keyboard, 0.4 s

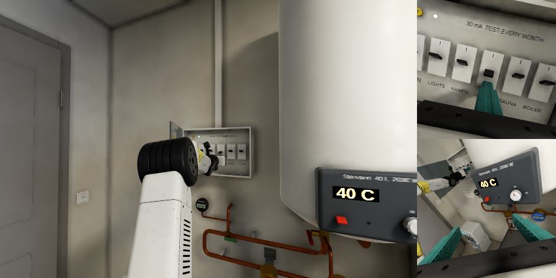R 380 143 218, -33 32 89, 94 19 28, 110. L 62 80 963, 30 -3 95, 95 0 -30, 0. Camera 1477, 0 -2 100, 100 0 0

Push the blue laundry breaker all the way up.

L> d1 r19 w3
